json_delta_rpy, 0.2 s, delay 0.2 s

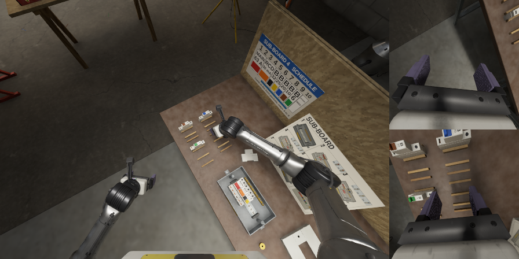R 514 -123 134, 34 20 -92, 50 -87 0, 60. L 264 233 174, 42 -6 -90, -13 -99 0, 94. Base. Head 0 69. Camera 216 0 891, 36 0 -93, 0 -100 0

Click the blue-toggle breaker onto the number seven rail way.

{"right": {"position": {"x": 42.8, "y": 17.4, "z": -1.3}}}
